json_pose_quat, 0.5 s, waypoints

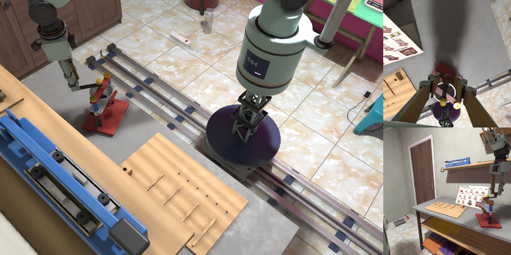R 817 -437 256, -7 5 -100, -57 -82 0, 49. Camera 1284 482 1262, -49 -34 -80, -65 76 7
{"arm": {"position": [0.817, -0.437, 0.256], "rotation": [0.014, -0.953, 0.298, 0.041], "gripper": 0.049}}

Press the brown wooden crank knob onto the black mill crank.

{"arm": {"position": [0.818, -0.437, 0.268], "rotation": [0.011, -0.954, 0.298, 0.036], "gripper": 0.050}}
